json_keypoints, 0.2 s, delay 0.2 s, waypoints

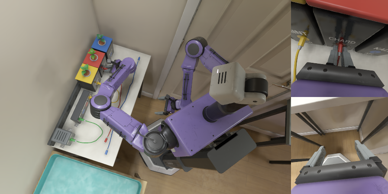R 264 27 818, 47 48 -74, 72 -70 0, 94. L 629 208 895, 54 47 -70, 66 -75 0, 18. Base. Camera 70 362 1967, 24 -24 -94, -52 -85 8
{"right": {"points": [207.6, -31.1, 907.2, 222.6, 66.6, 818.5, 304.5, -12.6, 818.2]}, "left": {"points": [564.4, 151.1, 978.5, 641.6, 193.8, 895.0, 616.7, 221.8, 894.8]}, "base": [0.0, 0.0, 0.000]}

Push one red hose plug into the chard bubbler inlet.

{"right": {"points": [208.8, -31.8, 907.7, 222.7, 66.4, 819.2, 305.3, -12.1, 818.5]}, "left": {"points": [569.8, 155.6, 978.4, 640.9, 205.1, 894.8, 627.6, 220.0, 894.7]}, "base": [0.1, 0.0, 0.000]}
